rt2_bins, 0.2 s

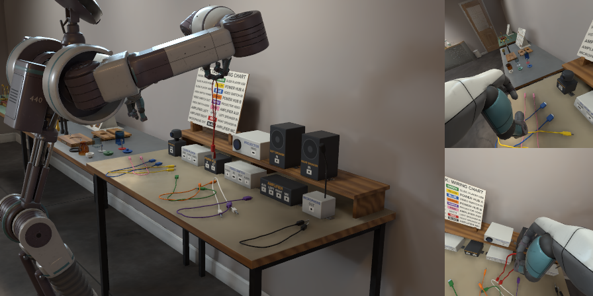R 665 35 1270, 4 21 -98, 99 -17 0, 0, tips 24 50 134, 28 65 137, 9 57 76. L 572 511 1036, 25 0 -97, 0 -100 0, 20, tips 24 -30 134, 25 -87 135, 8 -54 93. Base. Camera -589 -1731 1571, 57 78 -26, 81 -59 0

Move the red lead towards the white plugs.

0 138 88 124 128 128 128 255 128 129 127 128 127 127 128 128 129 128 128 128 128 128 128 212 128 128 128 128 128 128 128 128 128 128 128 128
